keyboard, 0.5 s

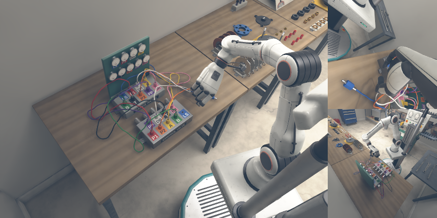R 220 994 769, -39 92 7, -30 -6 -95, 20, tips 23 38 155, 24 96 157, 9 62 105, -14 57 94, -31 56 84. Base. Camera 1059, 4 82 57, 100 -5 0

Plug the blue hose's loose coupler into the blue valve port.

> d40 f6 w41 k9 e1 l30 x1 index 0 -1 0 little 1 -1 1
